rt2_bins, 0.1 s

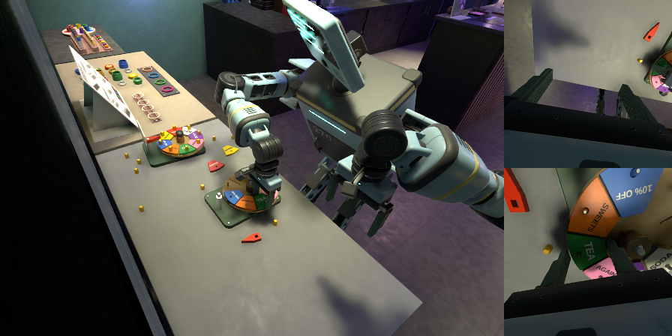R 466 36 50, 0 -1 -100, 0 -100 1, 62. L 457 329 265, 0 0 -100, 0 -100 0, 110. Base. Camera 892 523 740, -46 -60 -65, -82 58 5

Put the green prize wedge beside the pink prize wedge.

0 128 128 128 128 128 128 92 128 128 128 128 128 128 0 128 128 128
